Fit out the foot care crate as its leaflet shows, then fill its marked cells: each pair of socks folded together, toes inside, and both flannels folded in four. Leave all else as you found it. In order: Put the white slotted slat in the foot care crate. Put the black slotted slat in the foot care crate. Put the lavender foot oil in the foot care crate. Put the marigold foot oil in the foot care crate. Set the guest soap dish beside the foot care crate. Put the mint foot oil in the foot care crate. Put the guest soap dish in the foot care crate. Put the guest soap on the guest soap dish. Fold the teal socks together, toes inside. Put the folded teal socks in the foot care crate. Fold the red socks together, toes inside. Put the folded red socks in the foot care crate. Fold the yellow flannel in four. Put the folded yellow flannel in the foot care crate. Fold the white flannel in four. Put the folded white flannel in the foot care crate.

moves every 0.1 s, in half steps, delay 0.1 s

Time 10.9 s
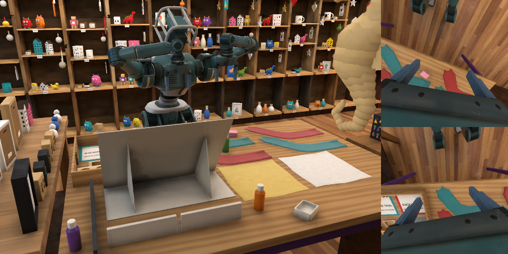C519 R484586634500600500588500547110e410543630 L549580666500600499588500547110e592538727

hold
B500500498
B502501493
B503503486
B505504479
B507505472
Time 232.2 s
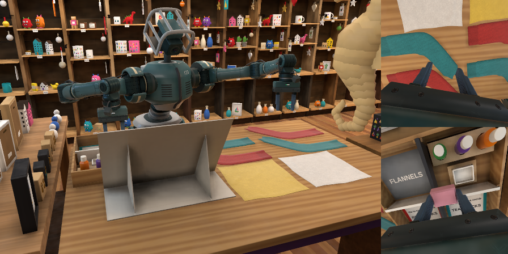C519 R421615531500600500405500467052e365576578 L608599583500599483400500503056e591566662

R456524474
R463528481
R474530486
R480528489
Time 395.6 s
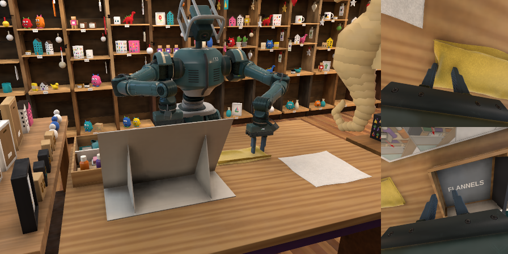C519 R479618530500600500405500469035e424569582 L575640558498600499405498469035e611576624

hold
hold
L500502500
L500506500
L500508500
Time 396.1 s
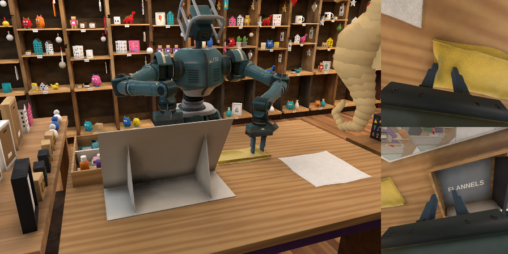C519 R479618530500600500405500469035e424569582 L575640558498600499405498469035e610576624

L500508500
L498510500
L494510499
L490510498500500500490
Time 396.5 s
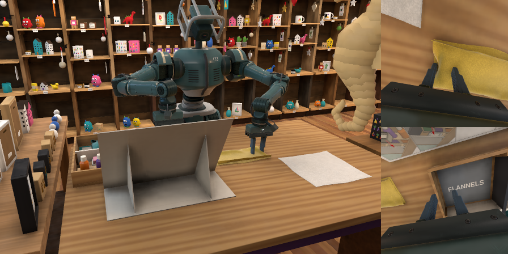C519 R479617531500600500405500469035e424569582 L575641558498600499405498469035e610577624

L485510496500500500490
L485508496500500502490
L488508498500500502490
L490508498500500502490
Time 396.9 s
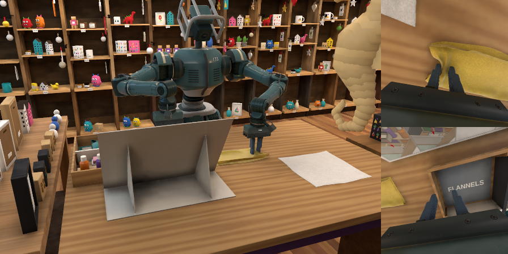C519 R479618531500600500405500469035e424570582 L572641557498600499405498469015e608577623

L494508499500500500493
L498508500502500500495
hold
hold
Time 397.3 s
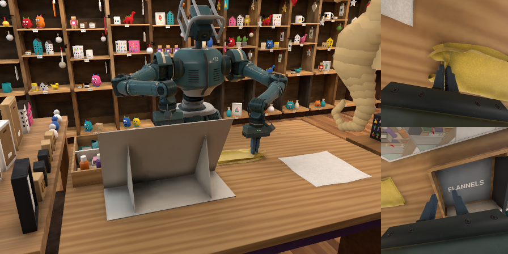C519 R479617531500600500405500469035e424569582 L571641557499600499405499469005e607577622

L498510502
hold
L498508502500500500490
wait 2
L498510502
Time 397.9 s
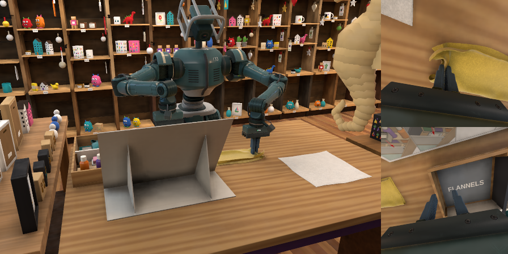C519 R479617531500600500405500469035e424569582 L571641557499600499405499469004e608577622

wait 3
L494488499
L488466498
L481454495
L479456495
L475462494
